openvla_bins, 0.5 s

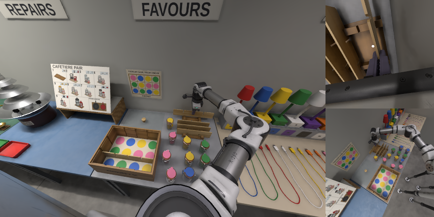R 231 31 821, 1 70 71, 14 -70 70, 3. Base. Camera 1413, 0 -74 -67

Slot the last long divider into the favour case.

101 86 64 127 128 128 1 128 128 128
